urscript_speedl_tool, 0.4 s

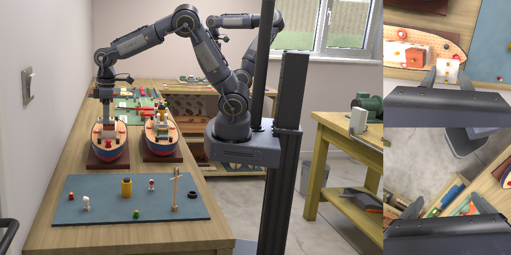R 116 239 2000, 0 100 0, -57 -1 -82, 110. L -293 376 1330, 0 100 0, 23 0 -97, 47. Base. Camera 563, 2 28 96, 100 -6 0

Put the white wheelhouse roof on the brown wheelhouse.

speedl(in_tool([-0.001, -0.001, 0.000, 0.00, 0.00, 0.00]), a=5) # right
rq_move(0) # right
speedl(in_tool([0.028, -0.166, -0.021, 0.00, 0.00, 0.10]), a=5) # left
rq_move(169) # left
set_base([0.000, 0.000, 0.000])
